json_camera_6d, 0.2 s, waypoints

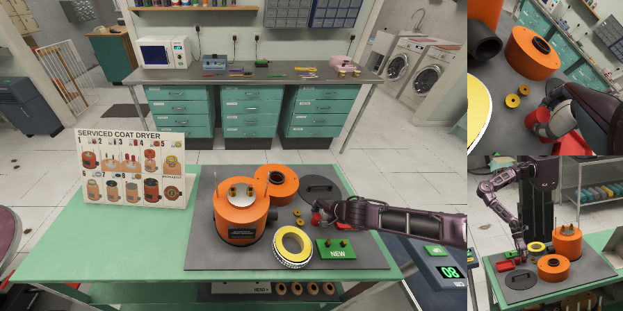R 297 216 658, 1 75 67, -9 -66 74, 22, tips 12 20 104, 20 56 106, 5 55 105, -8 36 47, -18 35 43. Base. Camera 653, 0 -75 -66
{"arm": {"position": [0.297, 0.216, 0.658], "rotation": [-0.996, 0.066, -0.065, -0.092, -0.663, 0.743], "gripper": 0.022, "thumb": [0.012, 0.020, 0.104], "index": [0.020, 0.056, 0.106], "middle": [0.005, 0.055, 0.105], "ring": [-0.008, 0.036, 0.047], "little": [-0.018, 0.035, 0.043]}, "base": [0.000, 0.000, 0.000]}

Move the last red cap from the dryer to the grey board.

{"arm": {"position": [0.297, 0.220, 0.661], "rotation": [-0.996, 0.065, -0.065, -0.091, -0.664, 0.742], "gripper": 0.022, "thumb": [0.012, 0.019, 0.104], "index": [0.020, 0.057, 0.106], "middle": [0.005, 0.056, 0.105], "ring": [-0.008, 0.036, 0.047], "little": [-0.018, 0.034, 0.043]}, "base": [0.000, 0.000, 0.000]}
